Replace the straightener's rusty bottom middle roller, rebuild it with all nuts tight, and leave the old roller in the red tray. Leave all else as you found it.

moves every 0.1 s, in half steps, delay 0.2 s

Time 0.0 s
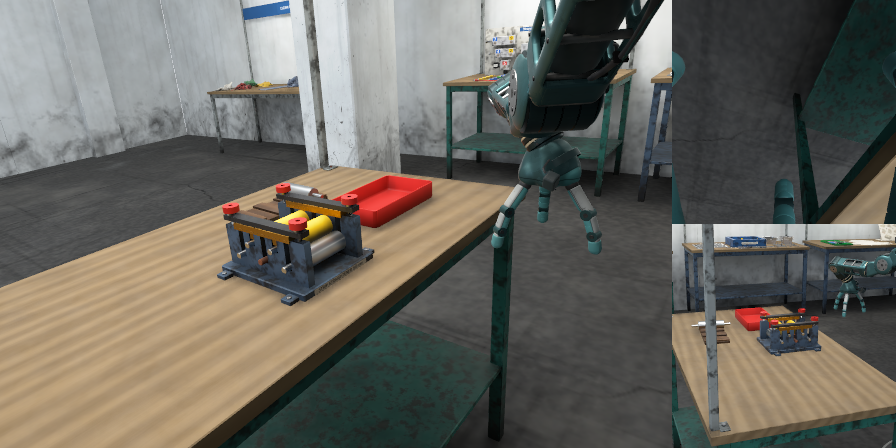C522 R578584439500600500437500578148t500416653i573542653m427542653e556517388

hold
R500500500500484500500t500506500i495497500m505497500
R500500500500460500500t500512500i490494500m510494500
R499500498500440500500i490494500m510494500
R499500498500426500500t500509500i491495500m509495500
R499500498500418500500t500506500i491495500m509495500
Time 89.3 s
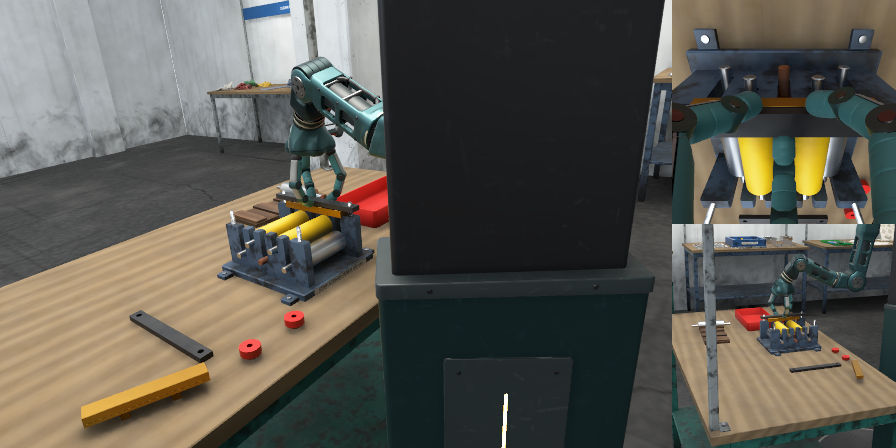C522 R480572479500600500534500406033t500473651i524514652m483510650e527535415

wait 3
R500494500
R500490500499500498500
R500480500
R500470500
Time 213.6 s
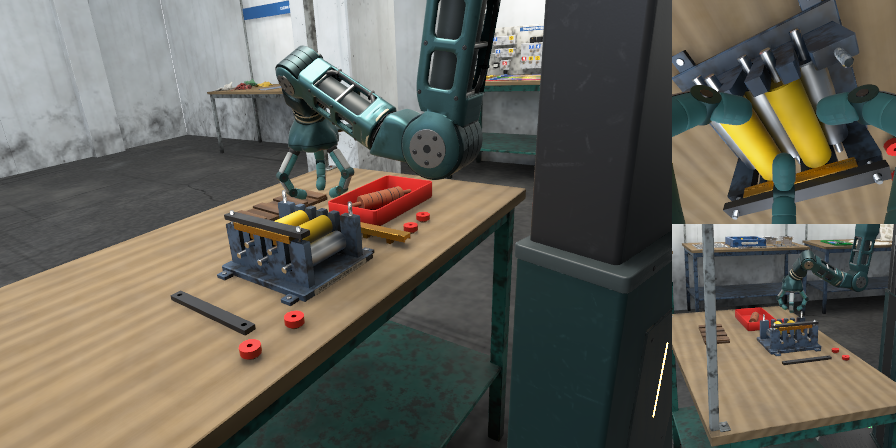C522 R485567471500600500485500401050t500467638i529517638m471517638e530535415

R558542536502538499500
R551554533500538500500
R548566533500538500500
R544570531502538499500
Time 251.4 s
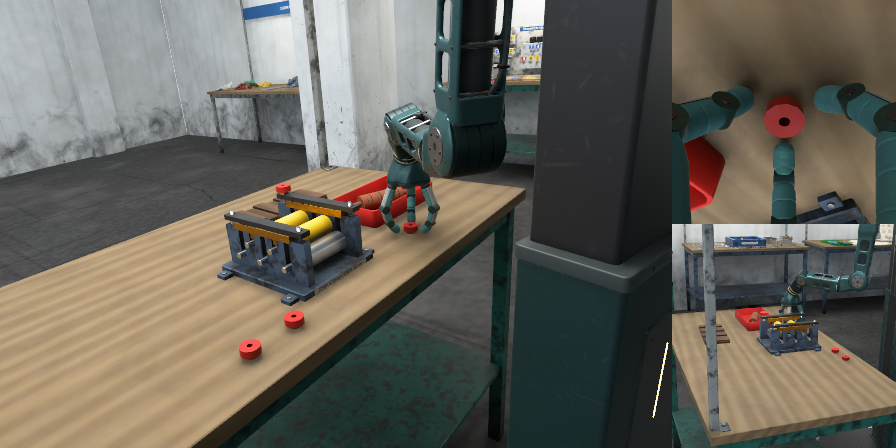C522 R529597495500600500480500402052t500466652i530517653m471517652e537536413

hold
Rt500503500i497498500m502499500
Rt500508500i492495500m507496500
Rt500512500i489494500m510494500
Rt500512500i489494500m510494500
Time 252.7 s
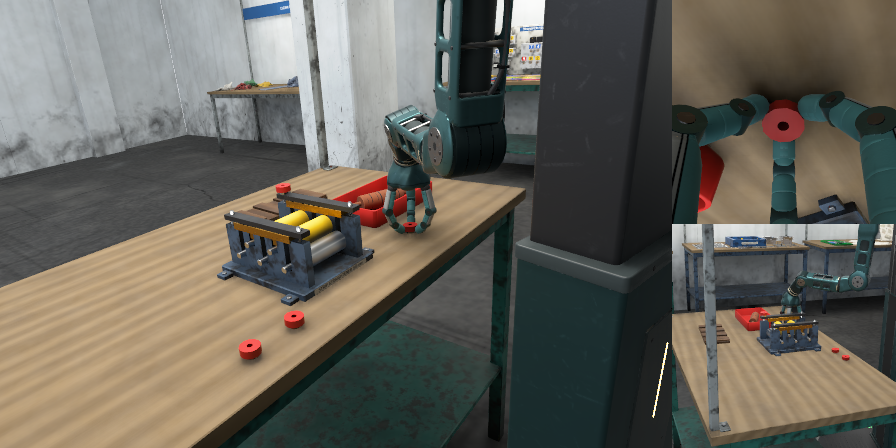C522 R529597495500600500480500402026t500478652i518511652m481511652e537536413

R495458496500496500500i490494495
R481438482500488500500t500508497m510494495
R461428463500478500500
R451426451500470500500i489494495m511494495
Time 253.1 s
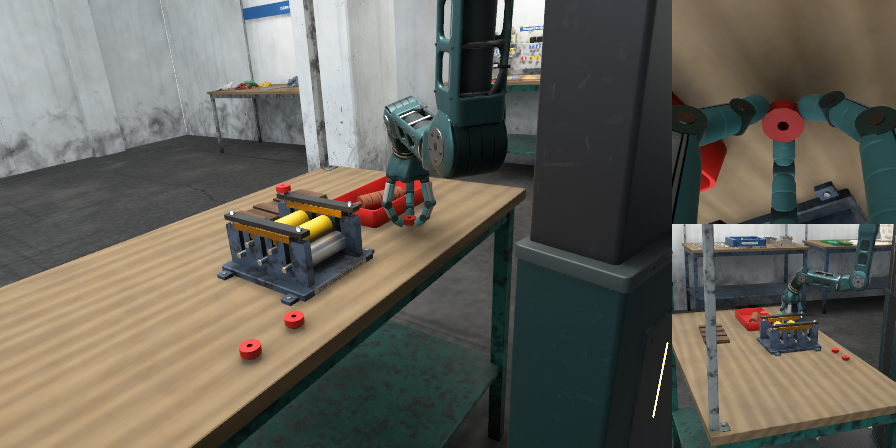C522 R528592494500600500482500402026t500478652i518510652m481511652e537536412

R446428447500468500500t500510496i487493494m512493494
R443430447500466500500
R443432447498466501500
R442436445497466499500
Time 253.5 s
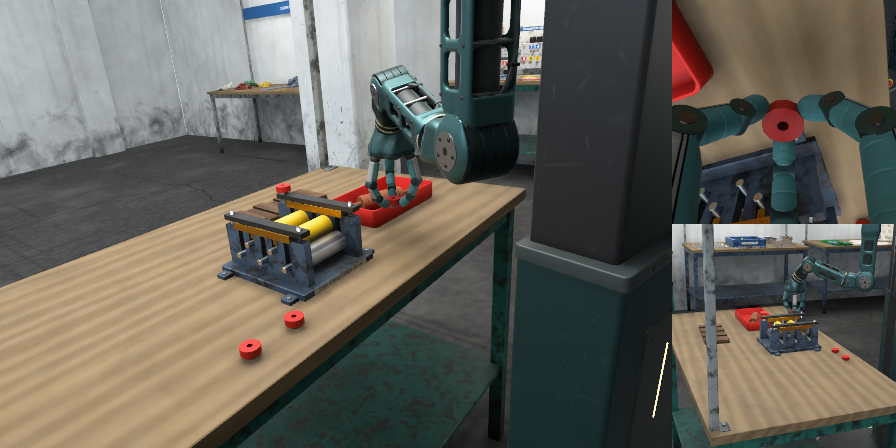C522 R518576484500600501502501400026t500478652i518510652m481511652e539536406

R441440443497466499500
R435456438498468501500
R432476437498472501500
R448504451498480501500
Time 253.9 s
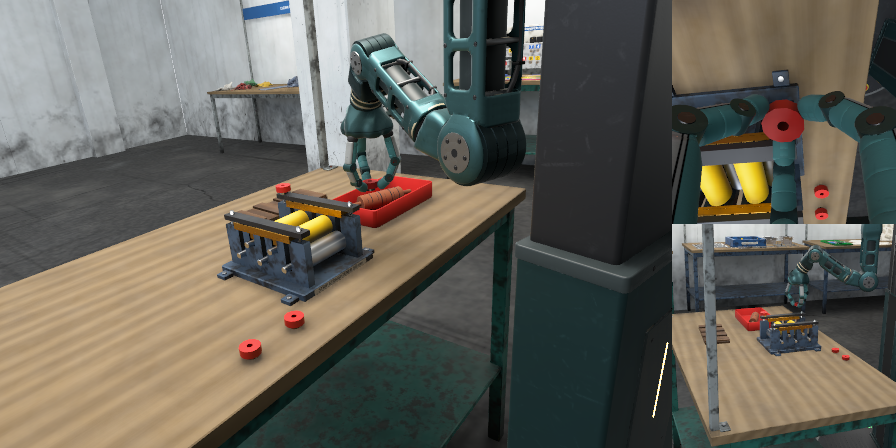C522 R506563473501600501527501404026t500478652i518510652m481511652e540536404

R469522472498488501500
R488522489
R496510498498498501500
hold
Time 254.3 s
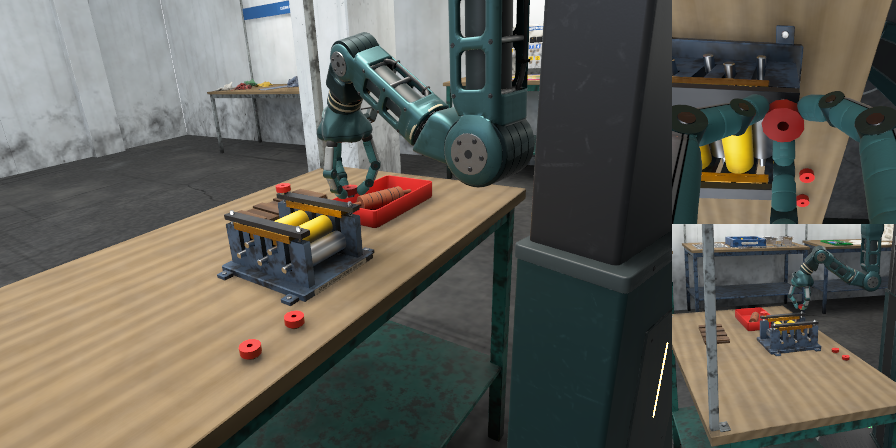C522 R496564464500600500539500408026t500478652i518510652m481511652e542535403

hold
hold
R501500502
R503504501
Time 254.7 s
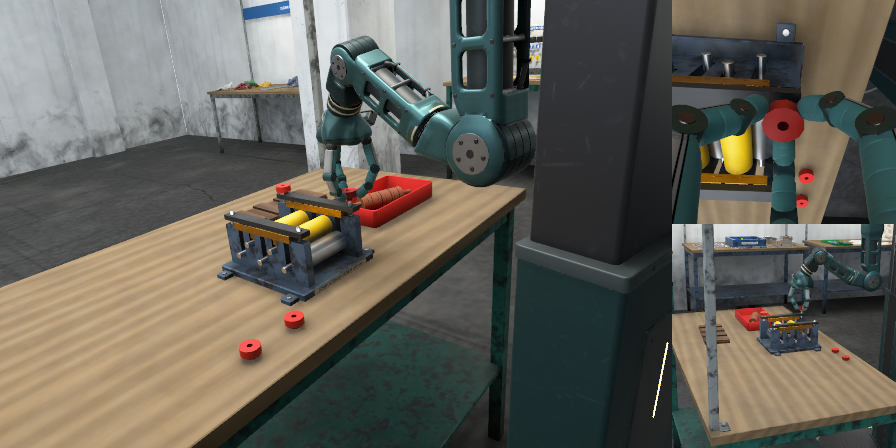C522 R496565464500600500539500408026t500478652i518510652m481511652e543535403

R502508499
R500510500
R500510500500506500500
R500508500500532500500
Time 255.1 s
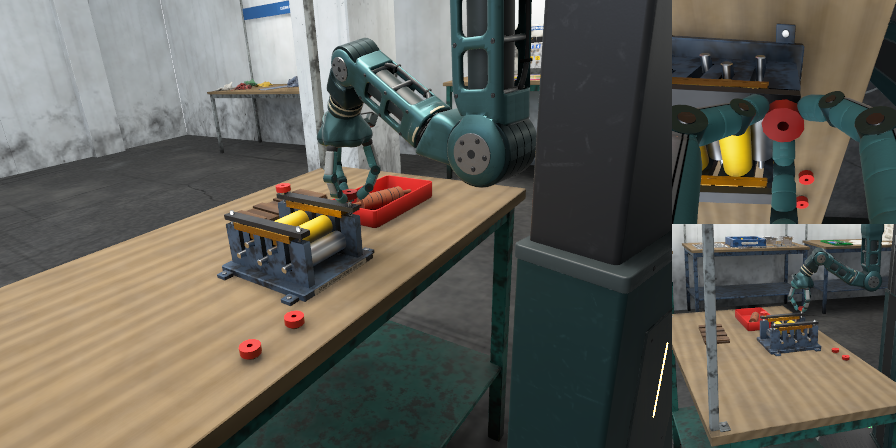C522 R496566464500600500539500408026t500478652i518510652m481511652e543535402

R500502500500560500500
R500502500500574500500
R500502500500578500500
R500502500500580500500
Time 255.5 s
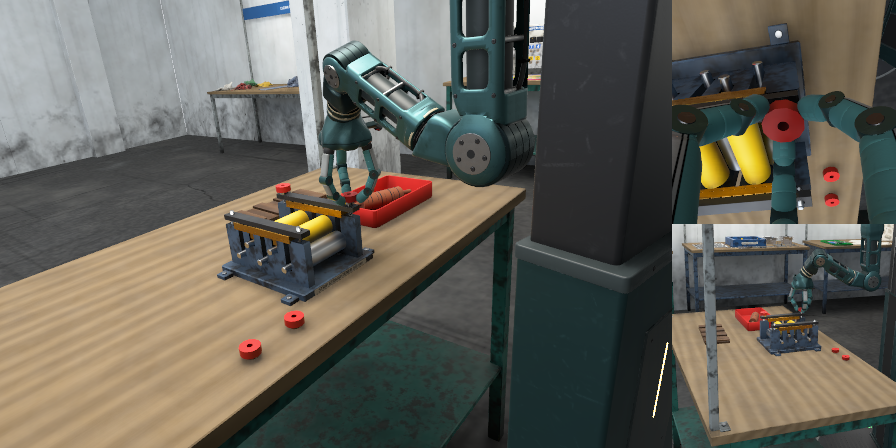C522 R496567464500600500512500401026t500479652i518510652m481511652e542535403

R500502500499574498500
R499502503499548498500
hold
hold
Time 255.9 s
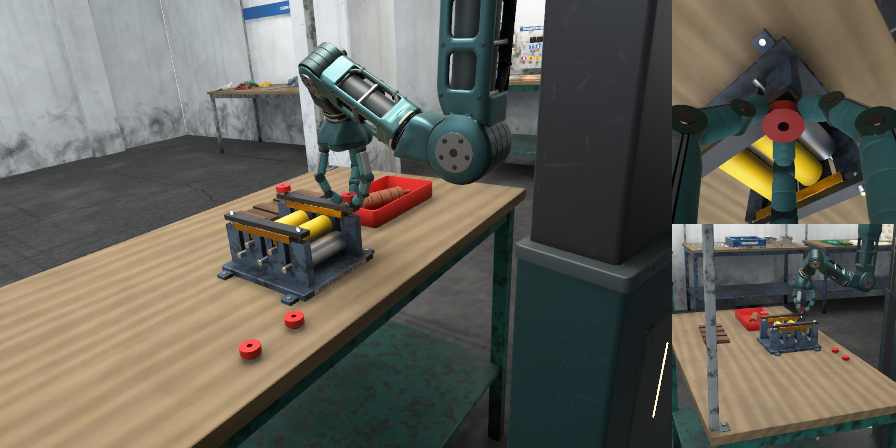C522 R496567464500600500460500408026t500479652i518510652m481511652e537536408

hold
R501500502500500500500 B500500500
hold
hold
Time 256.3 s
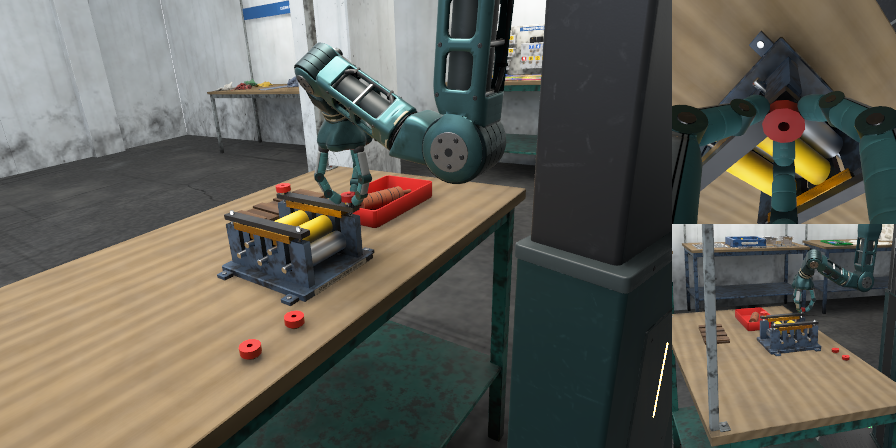C522 R496567464500600500457500410026t500479652i518510652m481511652e536536409

hold
R501500502500498500500t500506498i492496496m507496497
R501502502500496500500t500501500i499499500m501499500
R501500502500494500500t500499500i501500500m499500500
R501500497500494500500t500498500i501501500m499501500
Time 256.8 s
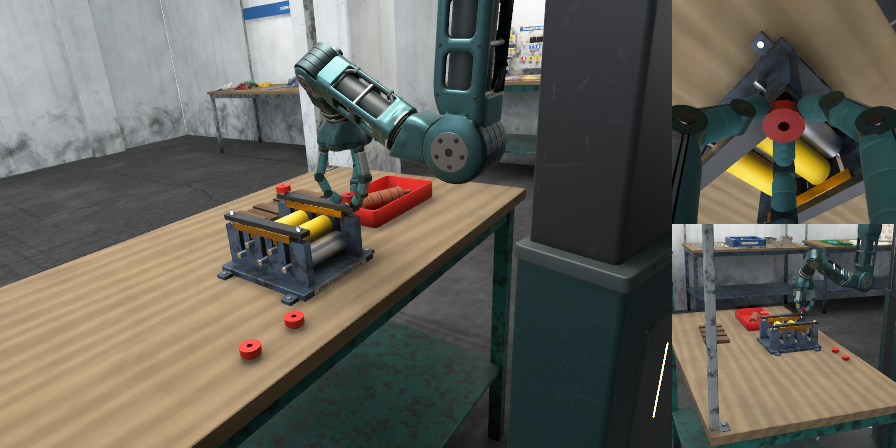C522 R496567464500600500457500410026t500479652i518511652m481511652e536536409

R504500473500494500500t500498500i502501500m499501500
R508500447500494500500t500497500i502501500m498501500
R506502441497494499500t500495499i507504500m494504500
R500502450497494499500t500496498i509505500m492505500
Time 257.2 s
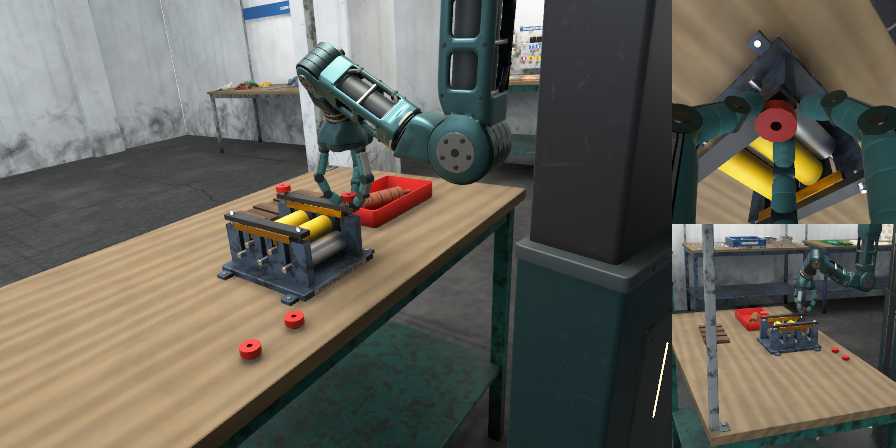C522 R497567461500600501461501408034t500471654i520512652m479512652e538536408

R481502465498492501500t500498497
R467502479500492500500i505503500
R456500496498492501500
R447500514499490503500t500504499
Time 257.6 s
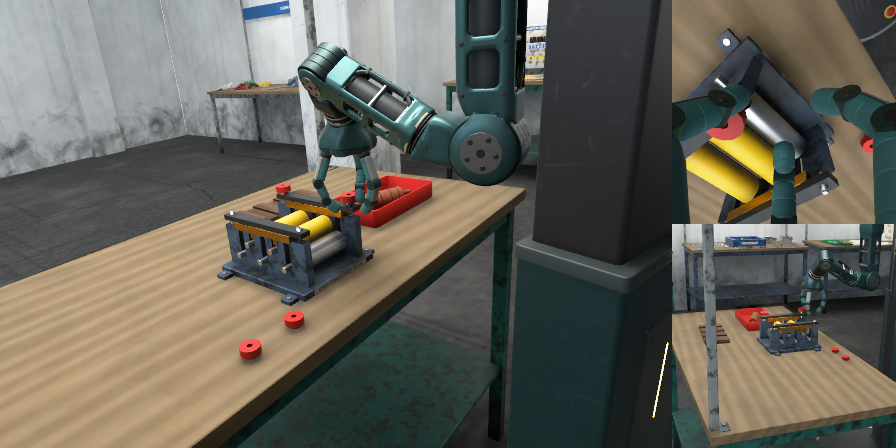C522 R497567452501600500465501407052t500461652i528516652m472516652e543536405

R443498531501488504500t500502500
R462502540501490502500t500493503
R491504540500492500500t500490504
R518502534498492501500t500490504
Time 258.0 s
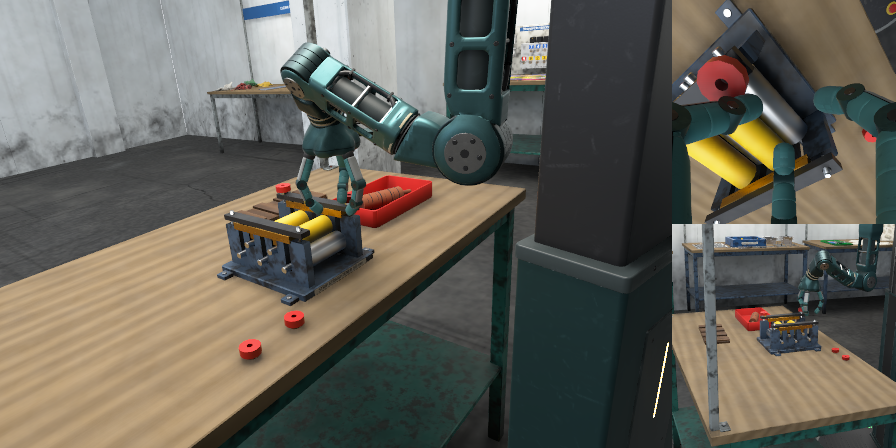C522 R488567454500600501469501405047t500472649i530517652m471517652e536536408

R537498519498492501500t500496502
R544498504501494502500t500498501
R543500488500494500500
R538502477500494500500t500504499
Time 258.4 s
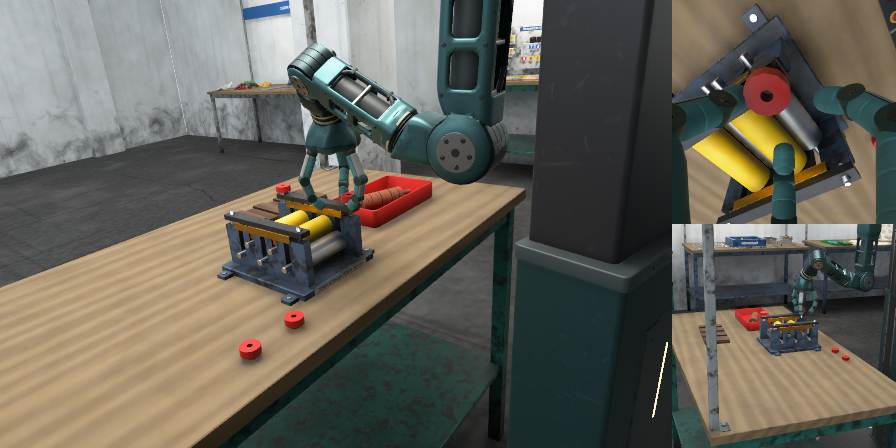C522 R493567460499600500475500403055t500461654i530517652m471517652e539536407

R527502468499494498500t500506499
R513500465500494500500t500508499
R492500467500494500500t500509498
R473500474500494500500t500510498
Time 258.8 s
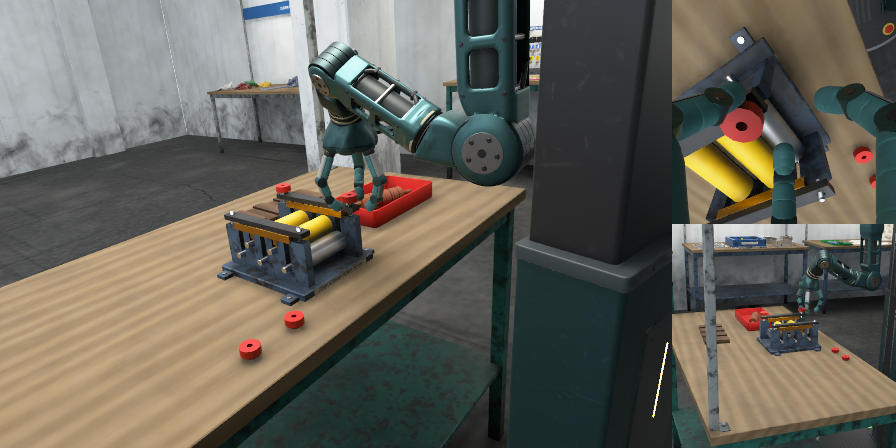C522 R499567455500600500478500402056t500459654i530517652m471517652e544535403

R458500487500492500500t500509498
R447498504499490503500t500507498
R450498522499490503500t500500501
R465502531500492500500t500495501
